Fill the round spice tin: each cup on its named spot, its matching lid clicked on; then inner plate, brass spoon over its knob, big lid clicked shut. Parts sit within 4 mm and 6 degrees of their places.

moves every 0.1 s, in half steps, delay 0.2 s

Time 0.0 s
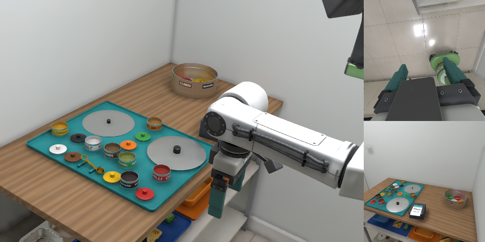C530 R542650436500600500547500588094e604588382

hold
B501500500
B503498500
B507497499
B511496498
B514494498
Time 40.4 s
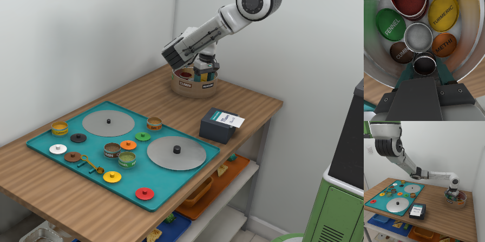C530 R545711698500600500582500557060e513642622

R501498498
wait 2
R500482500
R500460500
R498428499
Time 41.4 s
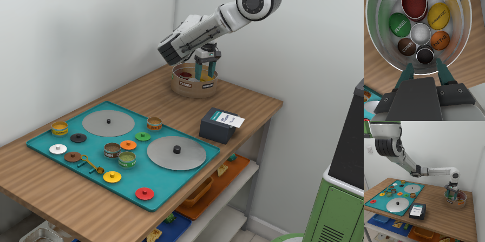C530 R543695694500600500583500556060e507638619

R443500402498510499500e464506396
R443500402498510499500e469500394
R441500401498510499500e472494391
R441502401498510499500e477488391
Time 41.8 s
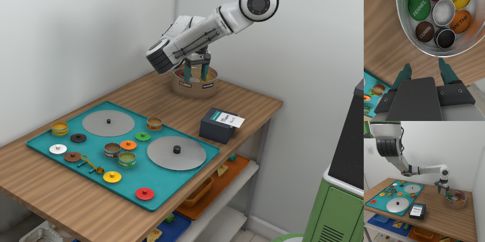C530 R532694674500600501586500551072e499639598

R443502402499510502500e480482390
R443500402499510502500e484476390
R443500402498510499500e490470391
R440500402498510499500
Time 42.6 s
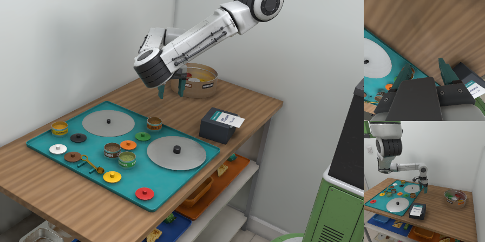C530 R507694633500600500593500537072e495628551

R442498403498510499500
R442500403498510499500e524448418
R442500403500510500500e528448423
R442500403500510500500
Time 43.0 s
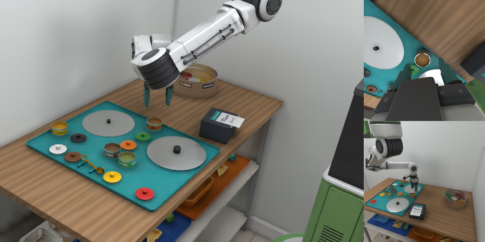C530 R495694613500600500595500530072e500618532

R442500403500510500500
R442502403499510502500
R444504404499508502500
R444506404500508500500
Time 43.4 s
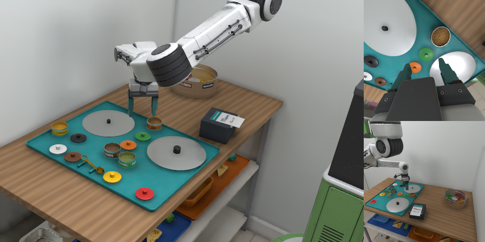C530 R483694592500600500597500523072e508609518

R442508403500510500500
R444514404500510500500
R449520411500510500500e521488479
R462524435500508500500e509494491
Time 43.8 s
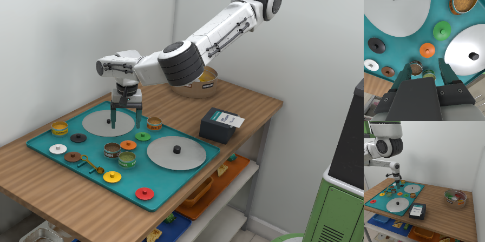C530 R471696572500600500599500516072e515605510

R476524462e505506498
R490516484499502502500
hold
hold
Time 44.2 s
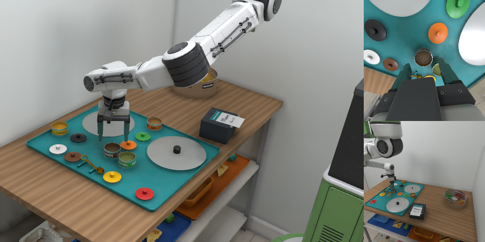C530 R465701562500600500599500513072e516605509

hold
hold
R500508500
R498520499
R497534501
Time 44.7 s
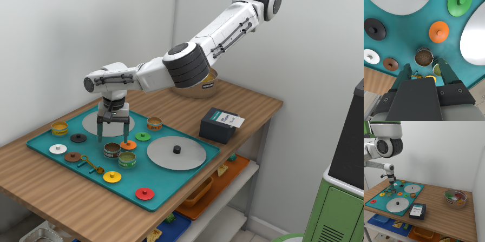C530 R465702562500600500599500512072e516605509

R500540500
R502534501
R500522500
hold
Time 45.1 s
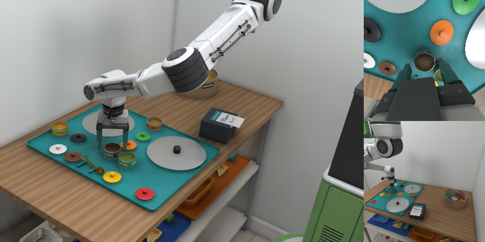C530 R465709563500600500599500512072e516610511

hold
hold
R500500500500500500473
hold
hold
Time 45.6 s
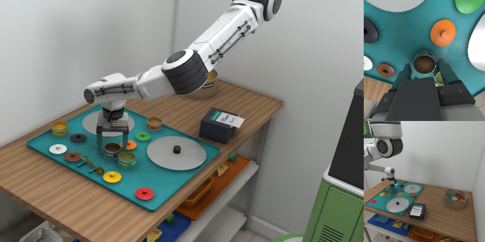C530 R465710562500600500599500512072e516611512

hold
hold
hold
hold
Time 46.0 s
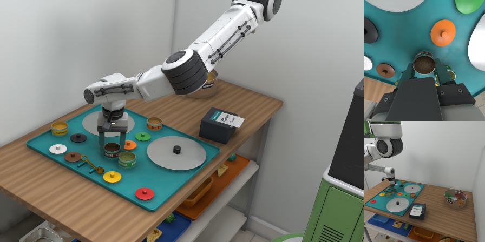C530 R465710562500600500599500512055e516611512

hold
R502482501
R505462507
R512440526
R522428546e485458495
R531430568500502500500e473462505
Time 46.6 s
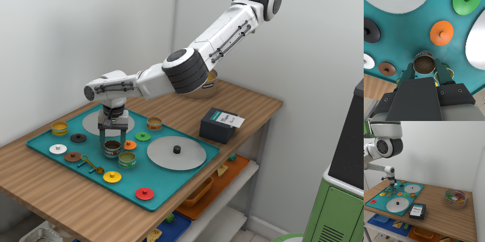C530 R466705564500600500599500512055e516607510

R539444581501504498500
R545462591501508498500
R545472595500512500500
R546480598500512500500
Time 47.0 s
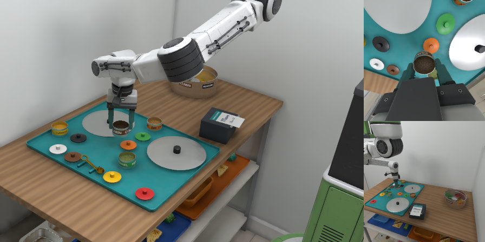C530 R472692578500600500599500510055e510602513

R546484598500512500500
R546490598500514500500e447514563
R548494599501514498500e447516572
R548496599501514498500
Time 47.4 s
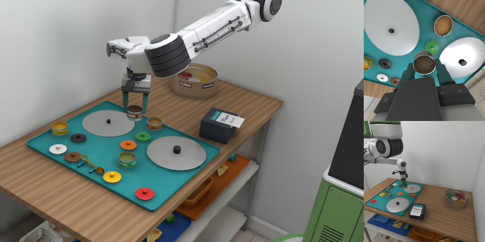C530 R482688599499600500600501501055e500605524

R548498599500512500500
R548500599500512500500
R546500598500514500500
R546498598500514500500
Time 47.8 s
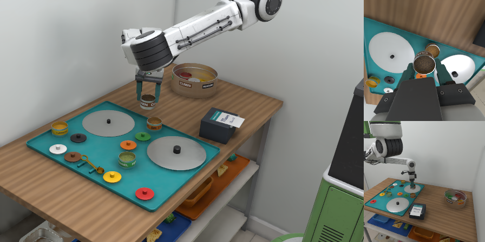C530 R492688619500600500600500492055e490610542

R548498599502512501500e472520604
R548498599502512501500e477516607
R546500598500514500500e484516608
R546500598500514500500e492516609
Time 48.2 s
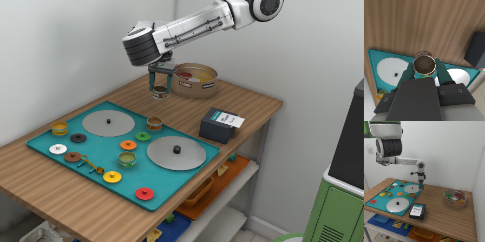C530 R502688640500600500598500482055e484615564

R546500598500512500500e498514610
R548498599502512501500e505510609
R548498599502514501500e512508608
R546498598502514501500e518504606
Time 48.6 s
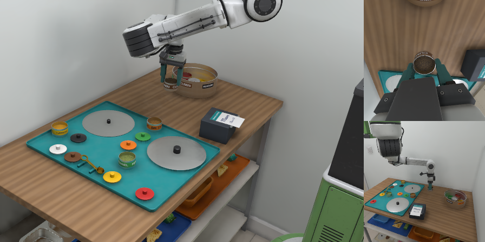C530 R512688661500600499596500473055e484618587

R546500598501512498500e523502604
R547498596501512498500e528498602
R545498591502512501500
R534498572502510501500
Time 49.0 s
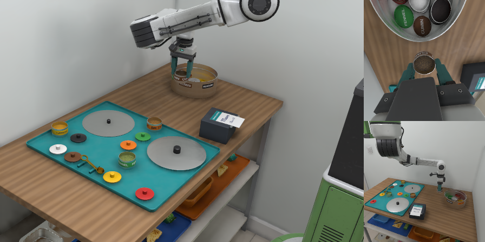C530 R522688682500600499593499464055e488618610

R524500547502506501500
R511498523
hold
hold
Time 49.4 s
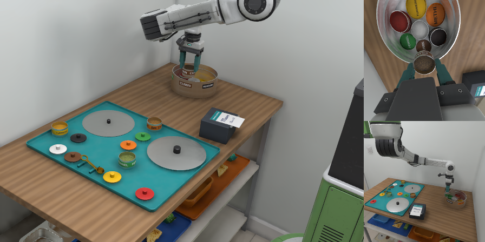C530 R528688695500600500591500458055e493618621

R498500499
hold
R500506500
R502518501500502500500
R501536503
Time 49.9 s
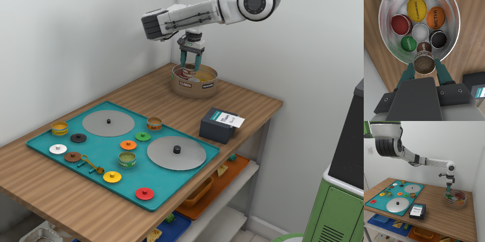C530 R528688695500600500591500458055e493618621

R501552503
R500560500
R501562498e515524501
R499556497e513520502
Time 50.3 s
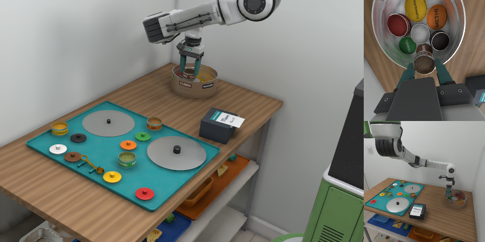C530 R528697696500600500591500458055e496623621

R499548497e513518502
R499534497
R501522498
R501512498500500500510
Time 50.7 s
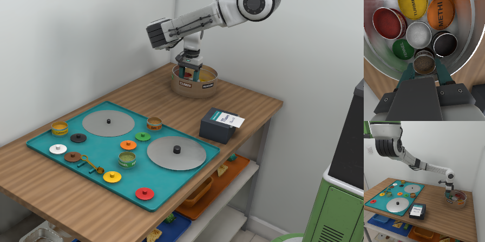C530 R528708695500600500591500458055e499627621

R500506500500500500505
hold
hold
hold
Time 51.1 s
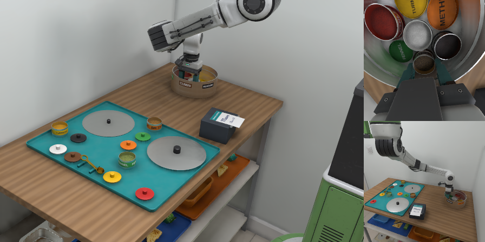C530 R528711695500600500591500457055e500628621

R500498500
hold
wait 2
R500482500
R500460500
